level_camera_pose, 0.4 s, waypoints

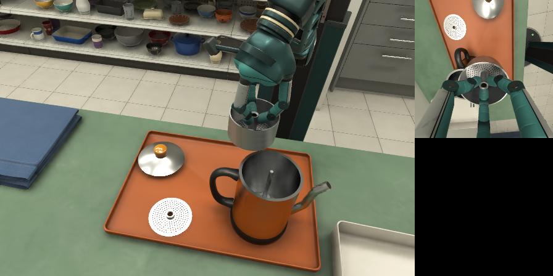R 99 357 422, 0 100 0, 76 0 65, 12, tips 0 -14 153, 12 7 152, -12 7 152. Camera 605, 2 71 71, 100 -3 0
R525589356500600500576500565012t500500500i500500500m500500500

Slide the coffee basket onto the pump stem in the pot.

R533588336500600500573500569000t500509496i489493494m510495494
